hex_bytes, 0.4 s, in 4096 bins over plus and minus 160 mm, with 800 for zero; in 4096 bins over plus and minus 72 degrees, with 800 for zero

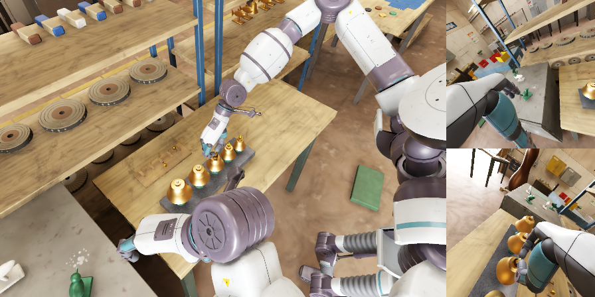R -14 839 668, 0 100 -1, -69 -1 -72, 0, tips 23 43 133, 27 69 137, 9 56 78. L -91 555 187, 0 100 1, 99 0 -10, 119, tips 21 14 152, 30 -130 154, 6 -130 154. Base. Camera 992, 2 77 64, 100 -3 0

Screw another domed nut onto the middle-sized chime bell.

8057EE8188087F57D7FFF7F17718377E489A851800800800800800800800800800000800800800800800800800800800800800800
